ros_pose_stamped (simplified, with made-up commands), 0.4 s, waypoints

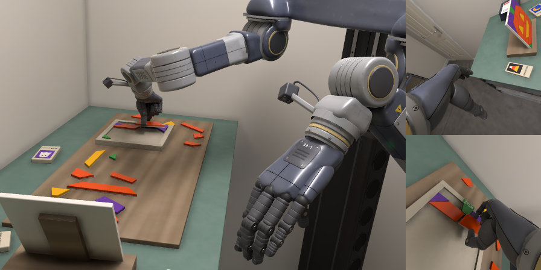R 231 -563 47, -11 9 -99, -69 -73 0, 18, tips 17 24 107, 17 68 108, 6 45 63, -10 43 56, -22 42 51. L 517 278 198, 0 0 -100, -100 0 0, 96, tips 15 12 123, 21 -106 124, 4 -106 125, -13 -107 122, -28 -104 102. Base. Camera 911 596 517, -58 -73 -35, -80 60 7
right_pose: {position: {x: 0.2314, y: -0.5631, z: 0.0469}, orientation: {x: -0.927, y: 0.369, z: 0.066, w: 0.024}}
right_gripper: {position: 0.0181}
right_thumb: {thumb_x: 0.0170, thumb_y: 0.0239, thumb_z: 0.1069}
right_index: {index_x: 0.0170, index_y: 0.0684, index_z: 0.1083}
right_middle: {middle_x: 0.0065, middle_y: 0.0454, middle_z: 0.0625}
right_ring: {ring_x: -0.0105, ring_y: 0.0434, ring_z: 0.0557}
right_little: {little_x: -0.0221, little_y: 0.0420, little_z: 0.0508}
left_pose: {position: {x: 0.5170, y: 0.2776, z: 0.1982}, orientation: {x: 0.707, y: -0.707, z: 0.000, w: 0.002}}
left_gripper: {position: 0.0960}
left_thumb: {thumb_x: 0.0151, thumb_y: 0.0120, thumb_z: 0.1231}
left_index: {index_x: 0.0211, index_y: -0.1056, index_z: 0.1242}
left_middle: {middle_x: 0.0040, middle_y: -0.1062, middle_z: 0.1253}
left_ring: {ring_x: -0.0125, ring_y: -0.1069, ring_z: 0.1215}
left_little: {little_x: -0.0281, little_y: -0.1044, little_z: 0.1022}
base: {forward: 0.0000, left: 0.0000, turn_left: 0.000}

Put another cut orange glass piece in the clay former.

right_pose: {position: {x: 0.2321, y: -0.5621, z: 0.0424}, orientation: {x: -0.926, y: 0.373, z: 0.054, w: 0.020}}
right_gripper: {position: 0.0030}
right_thumb: {thumb_x: 0.0171, thumb_y: 0.0318, thumb_z: 0.1038}
right_index: {index_x: 0.0182, index_y: 0.0594, index_z: 0.1049}
right_middle: {middle_x: 0.0065, middle_y: 0.0455, middle_z: 0.0624}
right_ring: {ring_x: -0.0107, ring_y: 0.0437, ring_z: 0.0554}
right_little: {little_x: -0.0216, little_y: 0.0415, little_z: 0.0517}
left_pose: {position: {x: 0.5170, y: 0.2776, z: 0.1982}, orientation: {x: 0.707, y: -0.707, z: 0.000, w: 0.001}}
base: {forward: -0.0002, left: 0.0000, turn_left: 0.000}
